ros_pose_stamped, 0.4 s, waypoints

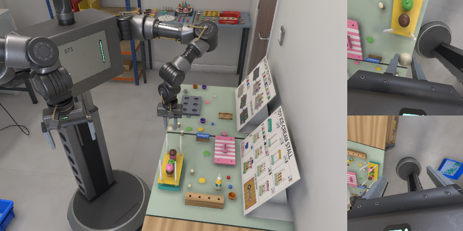R 415 -259 436, 0 0 -100, -47 -88 0, 110. L 395 201 179, 0 0 -100, -84 -54 0, 33. Base. Camera 1069 -507 1019, -53 58 -62, 74 67 -2
right_pose: {position: {x: 0.4151, y: -0.2594, z: 0.4361}, orientation: {x: 0.970, y: -0.243, z: -0.001, w: 0.000}}
right_gripper: {position: 0.1100}
left_pose: {position: {x: 0.3948, y: 0.2006, z: 0.1795}, orientation: {x: -0.877, y: 0.481, z: -0.001, w: 0.000}}
left_gripper: {position: 0.0331}
base: {forward: 0.0000, left: 0.0000, turn_left: 0.000}

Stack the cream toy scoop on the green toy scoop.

right_pose: {position: {x: 0.4151, y: -0.2594, z: 0.4362}, orientation: {x: 0.970, y: -0.243, z: 0.000, w: 0.000}}
left_pose: {position: {x: 0.4434, y: 0.1484, z: 0.2161}, orientation: {x: -0.878, y: 0.479, z: -0.001, w: -0.001}}
left_gripper: {position: 0.0231}
base: {forward: 0.0001, left: 0.0000, turn_left: 0.000}
